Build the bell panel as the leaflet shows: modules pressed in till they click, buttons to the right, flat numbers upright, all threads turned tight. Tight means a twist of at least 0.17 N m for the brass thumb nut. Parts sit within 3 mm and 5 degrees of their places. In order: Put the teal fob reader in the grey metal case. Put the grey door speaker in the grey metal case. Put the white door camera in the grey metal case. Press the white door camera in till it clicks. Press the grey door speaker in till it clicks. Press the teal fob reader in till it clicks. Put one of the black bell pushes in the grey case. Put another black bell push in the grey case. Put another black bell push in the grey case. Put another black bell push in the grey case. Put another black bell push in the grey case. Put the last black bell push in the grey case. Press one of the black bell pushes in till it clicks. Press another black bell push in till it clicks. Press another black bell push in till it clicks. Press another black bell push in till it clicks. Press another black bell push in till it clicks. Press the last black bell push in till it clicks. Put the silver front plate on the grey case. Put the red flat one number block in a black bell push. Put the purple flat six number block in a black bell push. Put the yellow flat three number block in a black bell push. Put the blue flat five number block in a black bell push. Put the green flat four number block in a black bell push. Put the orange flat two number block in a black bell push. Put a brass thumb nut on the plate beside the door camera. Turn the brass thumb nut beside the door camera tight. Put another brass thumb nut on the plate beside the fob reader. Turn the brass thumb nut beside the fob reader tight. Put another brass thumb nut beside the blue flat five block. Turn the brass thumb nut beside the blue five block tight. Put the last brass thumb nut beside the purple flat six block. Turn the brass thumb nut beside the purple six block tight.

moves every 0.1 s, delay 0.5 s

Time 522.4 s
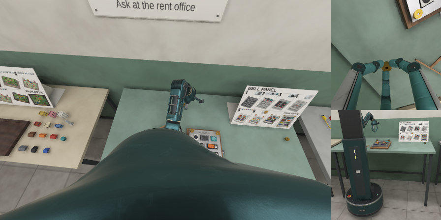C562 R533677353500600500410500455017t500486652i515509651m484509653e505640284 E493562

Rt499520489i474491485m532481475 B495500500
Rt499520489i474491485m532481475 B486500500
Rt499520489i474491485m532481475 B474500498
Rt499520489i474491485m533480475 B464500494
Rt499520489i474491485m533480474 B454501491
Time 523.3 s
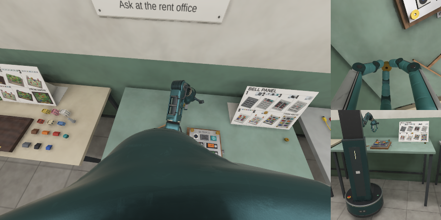C562 R533679352500600499410500455017t500486652i515509651m484509653e506640281 E493562

Rt499520489i474491485 B429502497
Rt499520489i474491485 B429502498
Rt499520489i474492485m533480473 B430502500
Rt499520489i474492485m533480473 B433502501
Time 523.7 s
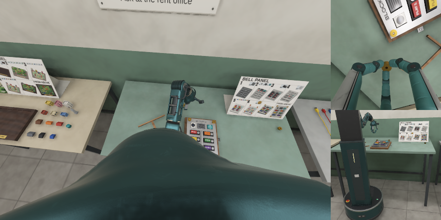C562 R533678353500600500410500455017t500486652i515509651m484509653e505640283 E493562

Rt499520489i474492485m533480473 B438502502
Rt499520489i474492485m533480473 B445501503
Rt499520489i474492485m533480473 B452501504
Rt499520489i474492485m534480473 B461501503
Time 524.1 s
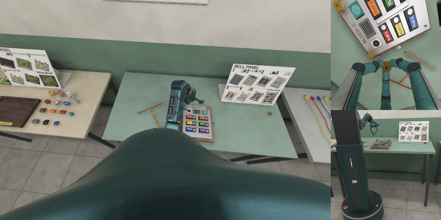C562 R533678353500600500410500455017t500486652i515509651m484509653e505640284 E493562

Rt498520489i474492485 B471501502
Rt498520489i474492485 B482501503
Rt498520489i474492485
Rt498519489i474492485m534480472
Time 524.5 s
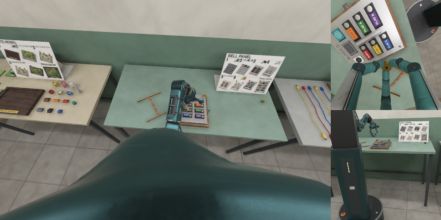C562 R533678354500600500410500455017t500486652i515509651m484509652e505640284 E493562

Rt498519489i474492485m534480472
Rt498519489i474493486m534480472
Rt498519489i474493486m534480472
Rt498519490i474493486m534480472
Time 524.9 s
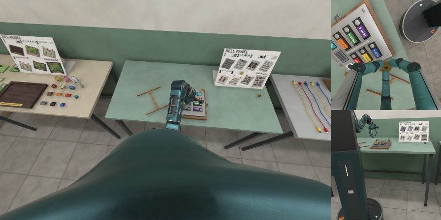C562 R533678354500600500410500455017t500486652i515509651m484509652e505640285 E493562

Rt498519490i474493486m534480472
Rt498519490i474493486m534480472
Rt498519490i474493486m534480472
Rt498520490i474493486m534479472
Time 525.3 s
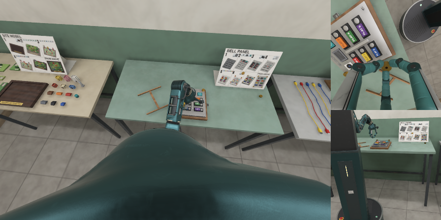C562 R533678353500600500410500455017t500485652i515509651m484509652e506640282 E493562

Rt498520490i474493486
R499504499500495500500t498520489i474493486 B500500500
R497513500500487500500t498520489i474493486
R495523501500476500500t498520489i474493486m534479471
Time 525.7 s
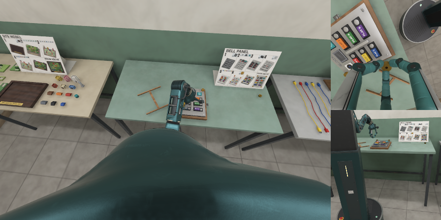C562 R533678353500600500410500455017t500485652i515509651m484509652e505640284 E493562

R494529502500465500500t498520489i475493486m534479471
R494528502500464500500t498521488i473492484m536479469
R495523502501472500500t498524485i469490481m538477465
R497515501501484501500t498527483i466488477m540476461
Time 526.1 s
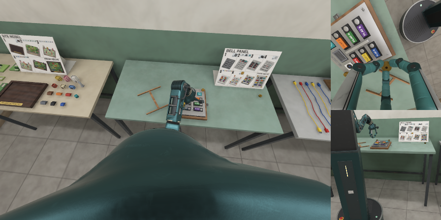C562 R533679353500600500412500453017t500485652i515509651m484509652e505640283 E493562

R498508500501493501500t498528482i465487475m540476462
Rt498528482i465487475m539477464
Rt498527482i465487476m539477464
R500499500t498527482i466487476m539477464
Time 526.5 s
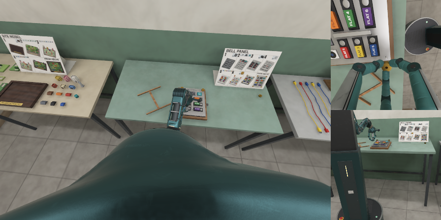C562 R531689354500600499439500421017t500485652i515509651m484509652e505643277 E493562

Rt498522487i471491482m535479471
Rt498518490i475494487m531481476
Rt498518490i475494487m531481476
Rt498519490i475494487m534479472
